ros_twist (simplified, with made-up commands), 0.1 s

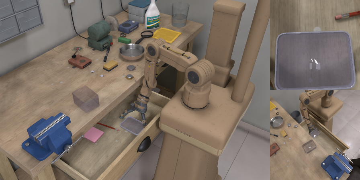R 133 -272 15, 58 -5 -81, -3 -100 4, 106, tips 0 -75 115, 10 74 116, -10 74 116. Camera 913 281 1007, -64 -44 -63, -57 82 -1

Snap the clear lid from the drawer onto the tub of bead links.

twist: {linear: {x: 0.000, y: 0.000, z: 0.000}, angular: {x: 0.00, y: 0.00, z: 0.00}}
gripper: {position: 0.106}
thumb: {thumb_x: 0.000, thumb_y: 0.050, thumb_z: 0.020}
index: {index_x: 0.000, index_y: -0.060, index_z: 0.030}
middle: {middle_x: 0.000, middle_y: -0.060, middle_z: 0.030}
